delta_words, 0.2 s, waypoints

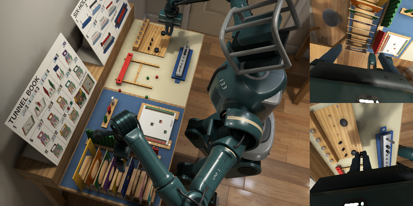R 117 1142 1159, -1 100 -1, 96 1 -27, 9. L -54 984 426, 1 100 0, 26 0 97, 110. Base. Camera 2067, 3 84 54, 100 -4 0

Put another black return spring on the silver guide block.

R right 37 down 1 near 44 tipaway 0 close 9 L right 0 B500500500
